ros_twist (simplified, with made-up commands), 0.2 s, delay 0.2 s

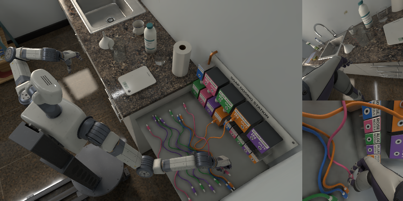R 276 -877 48, -23 -58 -78, 92 -38 1, 1, tips 15 35 123, 21 59 125, 7 44 71, -10 40 64, -21 40 57. L 401 199 272, 0 0 -100, -100 0 0, 96, tips 15 12 123, 21 -106 124, 4 -106 125, -13 -107 122, -28 -104 102. Base. Camera -152 -688 1375, 42 26 -87, 47 -88 -4

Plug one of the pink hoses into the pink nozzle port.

right_twist: {linear: {x: 0.027, y: 0.111, z: 0.061}, angular: {x: -0.23, y: 0.06, z: 0.98}}
right_gripper: {position: 0.000}
right_thumb: {thumb_x: 0.000, thumb_y: 0.000, thumb_z: 0.000}
right_index: {index_x: 0.000, index_y: 0.000, index_z: 0.000}
right_middle: {middle_x: 0.000, middle_y: 0.000, middle_z: -0.014}
right_ring: {ring_x: 0.000, ring_y: 0.000, ring_z: -0.008}
right_little: {little_x: -0.003, little_y: -0.001, little_z: -0.009}
left_twist: {linear: {x: 0.000, y: 0.000, z: 0.000}, angular: {x: 0.00, y: 0.00, z: 0.00}}
left_gripper: {position: 0.096}
left_thumb: {thumb_x: 0.000, thumb_y: 0.000, thumb_z: 0.000}
left_index: {index_x: 0.000, index_y: 0.000, index_z: 0.000}
left_middle: {middle_x: 0.000, middle_y: 0.000, middle_z: 0.000}
left_ring: {ring_x: 0.000, ring_y: 0.000, ring_z: 0.000}
left_little: {little_x: 0.000, little_y: 0.000, little_z: 0.000}
cmd_vel: {linear: {x: 0.000, y: 0.000}, angular: {z: 0.00}}
